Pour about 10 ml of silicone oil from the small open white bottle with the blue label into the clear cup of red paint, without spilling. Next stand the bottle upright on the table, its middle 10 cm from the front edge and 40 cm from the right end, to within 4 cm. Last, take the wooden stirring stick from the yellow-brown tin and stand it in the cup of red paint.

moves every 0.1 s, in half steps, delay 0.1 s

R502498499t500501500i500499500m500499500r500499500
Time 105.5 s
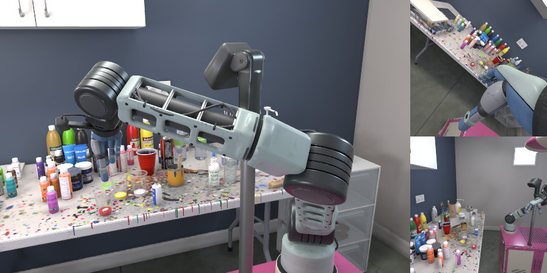C516 R441570428501600500466501594081t513490603i518589604m503590605r489590602l476588586e550559399

R510486497501498502500t500509501i500491501m500491500r500491500l500493504
R520466493502498506500t500507502i500495501m500496500r500493500l500495503
R535442488505496512500t500518503i500491502m500493500r500492500l500494503
R547422484507494515500t500504500i500496500m500495500
R555410482507494515500t500500499
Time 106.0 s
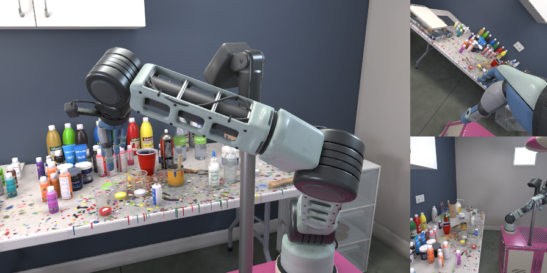C516 R448559426493600503464495593063t513504606i518578606m503581605r490580602l476581589e558557399

R558404482507494518500t500496498
R557404483506494519500t500507500i500496500m500496500
R556402486506494519500t501521500i500489501m500493500
R557404490506494519500t500498500i500501500m500501500
R559404492507494520500m500503500
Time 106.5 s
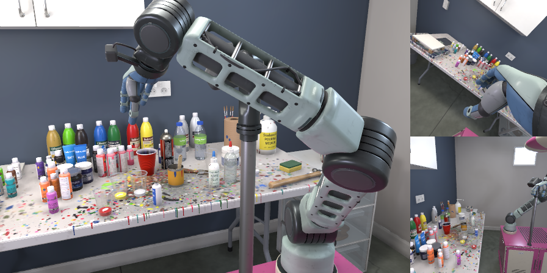C516 R464530422474596508460481590054t513509605i518574606m503576605r490579602l476580590e572552401

R556404497504494520500
R555404506501494520500
R553406518500492518500
R552406529497492518500
R543418553489490515500
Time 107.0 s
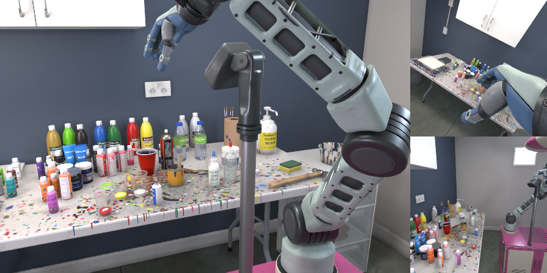C516 R476506425458590506458475587066t513500605i518578605m503578605r490579602l476580590e582546408

R533430575484484512500
R518452598479480510500
R502478607477480510500
R490502611475482514500
R483522607476486518500
